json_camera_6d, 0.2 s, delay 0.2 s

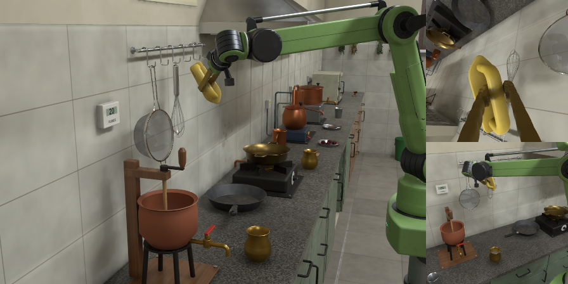R -23 -197 1610, -28 34 90, -77 48 -42, 23. Camera 787, 0 -97 -24
{"arm": {"position": [-0.023, -0.197, 1.610], "rotation": [0.574, 0.809, -0.126, -0.771, 0.482, -0.416], "gripper": 0.023}}

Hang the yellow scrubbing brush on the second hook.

{"arm": {"position": [-0.070, -0.241, 1.603], "rotation": [0.522, 0.852, -0.028, -0.818, 0.492, -0.299], "gripper": 0.000}}
